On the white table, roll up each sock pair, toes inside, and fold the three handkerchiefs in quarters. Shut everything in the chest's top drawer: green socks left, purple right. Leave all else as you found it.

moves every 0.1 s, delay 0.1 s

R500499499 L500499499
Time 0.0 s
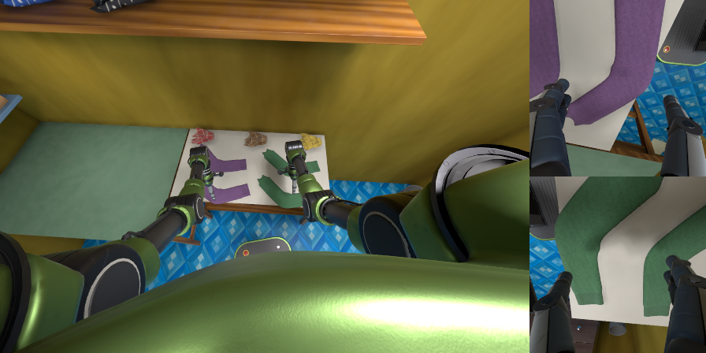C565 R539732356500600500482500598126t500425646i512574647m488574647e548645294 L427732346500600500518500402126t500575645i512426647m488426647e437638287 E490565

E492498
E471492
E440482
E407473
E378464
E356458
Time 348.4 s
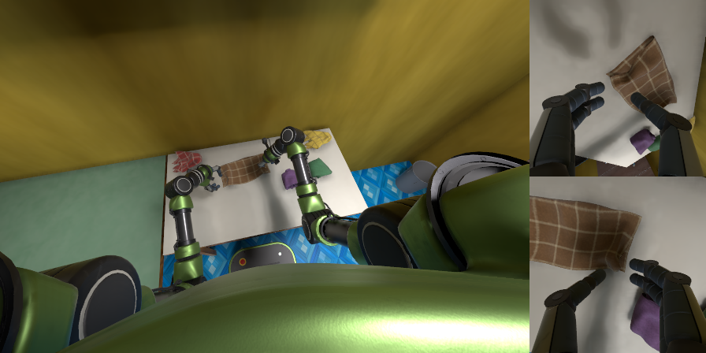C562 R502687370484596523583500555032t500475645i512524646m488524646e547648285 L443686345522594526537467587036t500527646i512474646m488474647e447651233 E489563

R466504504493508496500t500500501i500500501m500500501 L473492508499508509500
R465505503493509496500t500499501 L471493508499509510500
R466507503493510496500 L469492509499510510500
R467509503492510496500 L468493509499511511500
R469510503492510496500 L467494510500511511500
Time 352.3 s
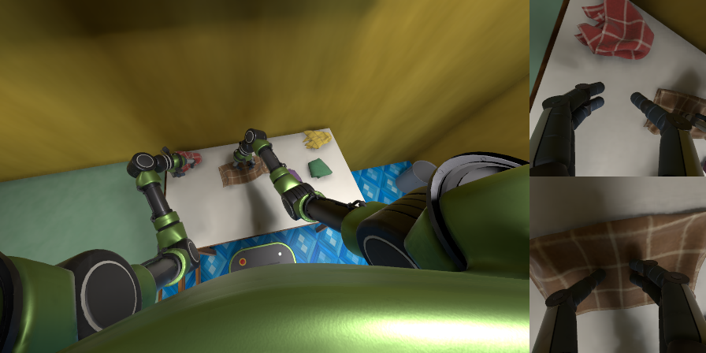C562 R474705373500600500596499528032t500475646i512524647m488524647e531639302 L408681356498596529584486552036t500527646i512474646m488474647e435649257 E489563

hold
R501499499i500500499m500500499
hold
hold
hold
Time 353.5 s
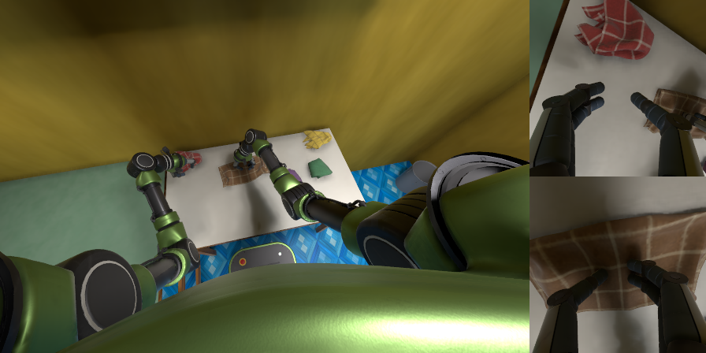C562 R474706374500600500596500528024t500478645i512520646m488520646e531639302 L408681356498596529584486552036t500527646i512474646m488474647e435649257 E489563

R501504499i500496500m500496500
Ri500496500m500496500
Rt500504500i500496500m500496500
R501503499i500496500m500496500
Rt500504500i500496500m500496500
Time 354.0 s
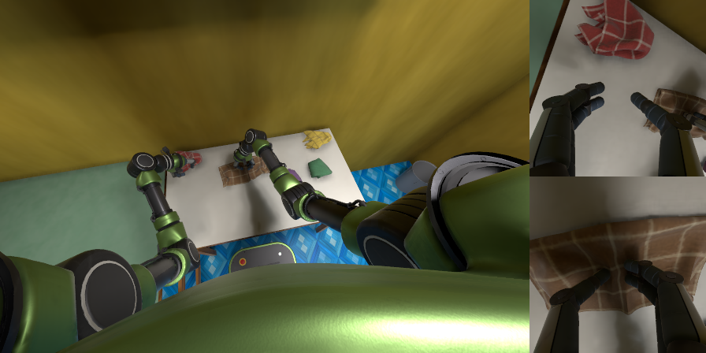C562 R474706374500600500596500528017t500482645i512516646m488516646e531638303 L408681356498596529584486552036t500527646i512474646m488474647e435649257 E489563

Rt500499500i500495500m500496500
R502503498i500495500m500495500
Ri500495500
Ri500495500m500495500
Rt500499500i500494500m500495500
R500503497i500494500m500494500
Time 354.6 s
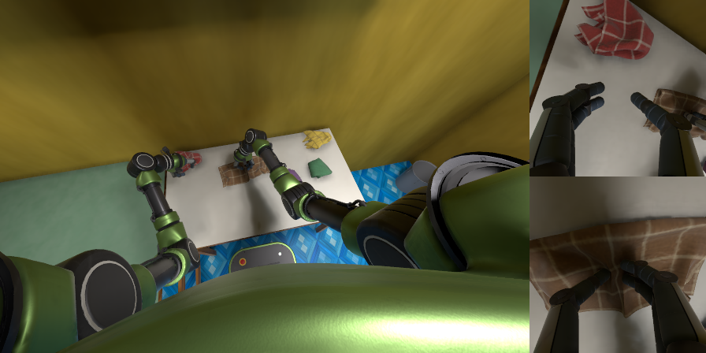C562 R474705374501600501596499528014t500480645i512511647m488511647e531638303 L408681356498596529584486552036t500527646i512474646m488474647e435649257 E489563

Ri500494499
R500503497i500493499m500494499
Rm500494499
R500502498i500495500
Ri500495500m500495500
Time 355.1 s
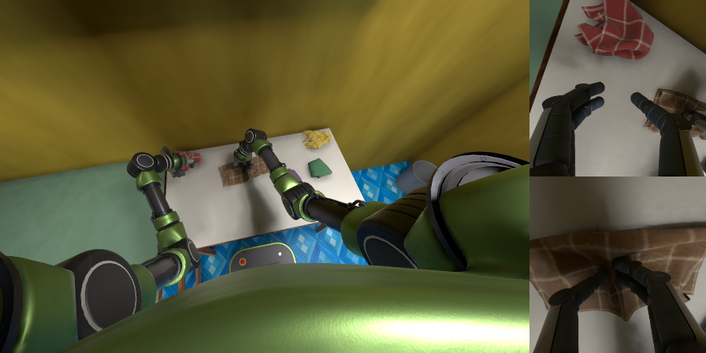C562 R474706374501600501596499528008t500480645i512504647m488505646e531638302 L408681356498596529584486552036t500527646i512474646m488474647e435649257 E489563

R501502498m500496500
R501503498t500506499i500495498m500496498
Rt500516494i500489494m500490494
Rt500524489i500484490m500484490
Ri500485491m500486492
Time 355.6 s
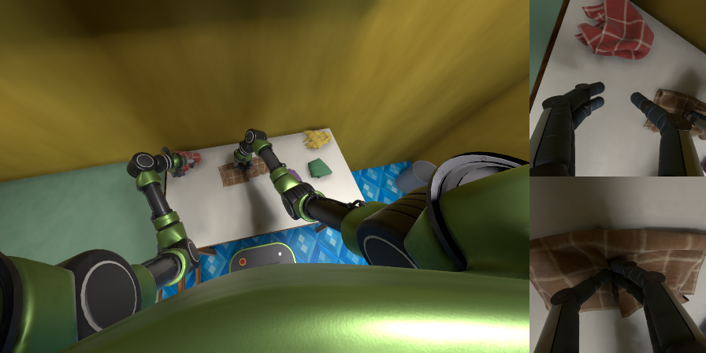C562 R474706374500600500596500528000t500486643i512498645m488498643e531638302 L408681356498596529584486552036t500527646i512474646m488474647e435649257 E489563

R501502498
Rt500517492m500488494
R501503499
hold
hold
hold
R501503498
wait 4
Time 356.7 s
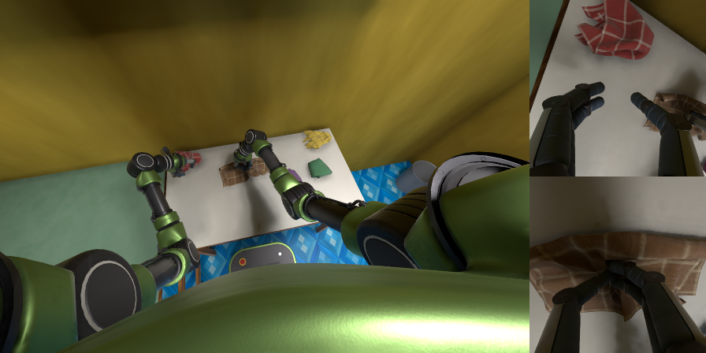C562 R474706374500600501596500528000t500487643i512497644m488497643e531638303 L408681356498596529584486552036t500527646i512474646m488474647e435649257 E489563

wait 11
R501497499
R501494499
R501490499
R501486498
R501483498
R501482499
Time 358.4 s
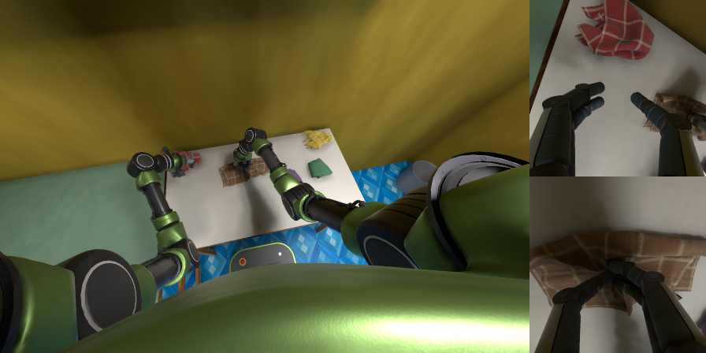C562 R474702373500600500596500528000t500487643i512497644m488497644e532639302 L408681356498596529584486552036t500527646i512474646m488474647e435649257 E489563

R501483499
R501485500
R501489500
hold
hold
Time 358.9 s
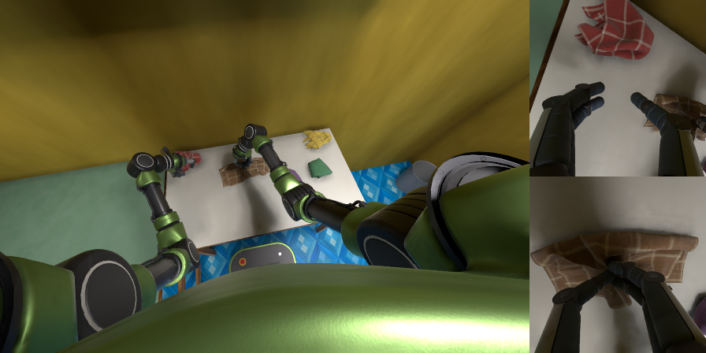C562 R474697373500600500596499528000t500487643i512497644m488497644e532639301 L408681356498596529584486552036t500527646i512474646m488474647e435649257 E489563

hold
hold
R500504500
R499509501
R498512501
R498513501
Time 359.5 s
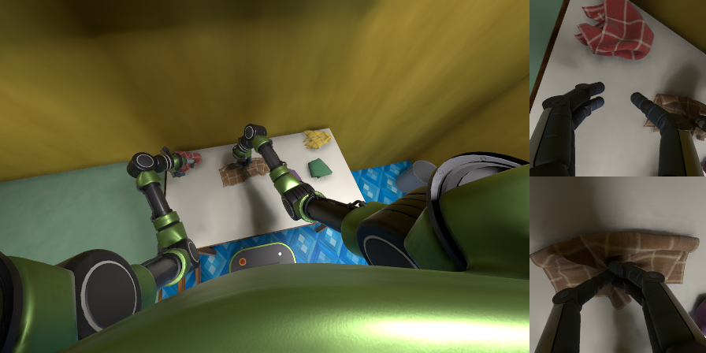C562 R474699374501600500596499528000t500487643i512497644m488497644e531639302 L408681356498596529584486552036t500527646i512474646m488474647e435649257 E489563

R498514501
R498513502
R499509501
hold
hold
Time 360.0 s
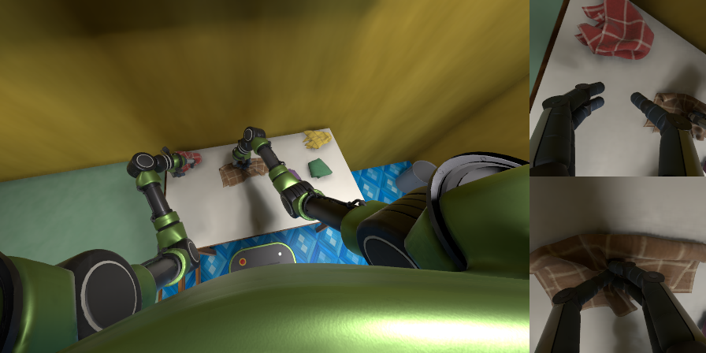C562 R473704374501600500596499528000t500487643i512497644m488497644e530638303 L408681356498596529584486552036t500527646i512474646m488474647e435649257 E489563

R501500499i500487493
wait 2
R501500499
R501501499
R501502499
hold
R500502500
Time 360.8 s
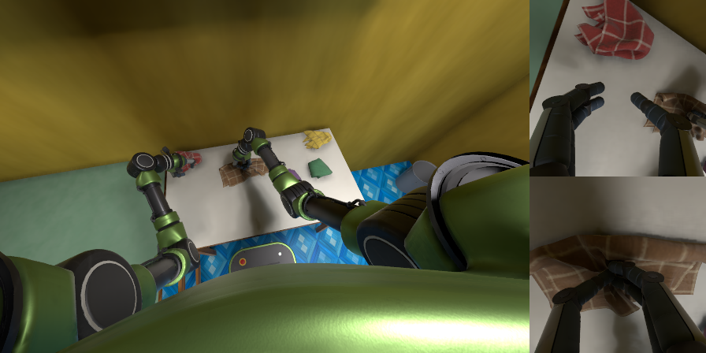C562 R473705374501600500596499528000t500487643i512496644m488497644e530638303 L408681356498596529584486552036t500527646i512474646m488474647e435649257 E489563

R500502500
R500502500
R501502499
R501503499
R501503499
